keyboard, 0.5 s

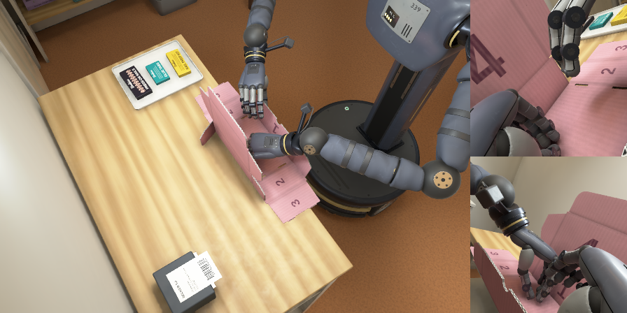R 70 1029 710, 14 79 -60, -24 -56 -79, 72, tips 17 1 124, 21 89 125, 4 89 125, -13 89 121, -27 87 110. L 49 1092 609, -24 95 19, 96 27 -9, 3, tips 14 -39 123, 21 -56 126, 4 -56 125, -12 -57 122, -28 -58 109. Base. Camera 1891, -1 88 47, 100 1 0

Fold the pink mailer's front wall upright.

R> a31 f4 s18 i13 e10 l11 z8 thumb -1 -6 0 index 0 7 0 middle 0 6 0 ring 0 7 0 little 0 5 -2 L> z21 thumb 1 -1 0
